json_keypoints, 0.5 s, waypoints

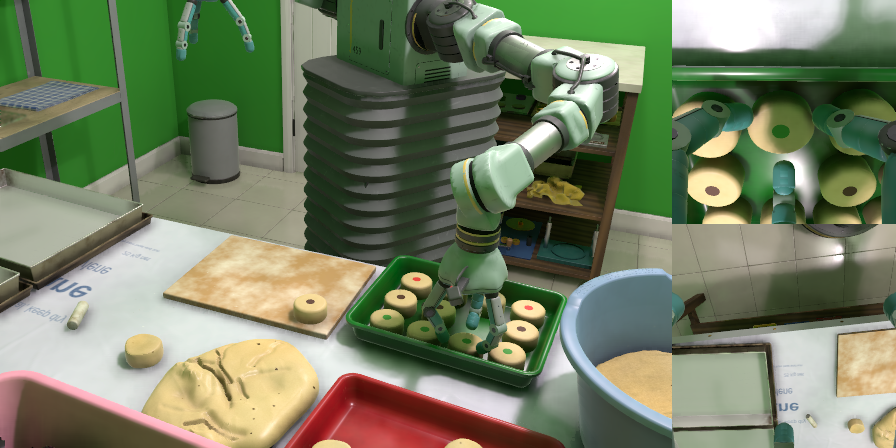R 450 -55 333, 0 0 -100, 0 100 0, 142, tips 0 -82 147, 71 41 147, -71 41 147. L 353 656 44, 0 0 -100, 89 -45 0, 49, tips 0 31 146, 29 -17 146, -28 -16 146. Base. Camera 963 1281 649, -47 -76 -45, -86 52 2
{"right": {"points": [450.0, -54.7, 453.2, 449.4, -135.8, 333.3, 449.8, 26.3, 333.1], "thumb": [0.0, -81.8, 146.7], "index": [70.7, 40.8, 146.7], "middle": [-70.7, 40.8, 146.7]}, "left": {"points": [352.8, 655.7, 163.6, 383.7, 640.0, 43.6, 322.2, 671.3, 43.5], "thumb": [0.0, 31.4, 146.3], "index": [28.7, -16.6, 146.0], "middle": [-28.5, -16.4, 146.0]}, "base": [0.0, 0.0, 0.000]}

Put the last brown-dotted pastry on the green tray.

{"right": {"points": [450.0, -55.5, 453.3, 449.3, -136.5, 333.3, 449.8, 25.6, 333.3]}, "left": {"points": [421.0, 569.8, 196.1, 457.7, 552.8, 76.2, 384.6, 586.6, 76.1], "thumb": [0.0, 38.1, 146.3], "index": [32.9, -19.2, 146.0], "middle": [-33.0, -18.6, 146.1]}, "base": [-0.1, -0.1, 0.000]}
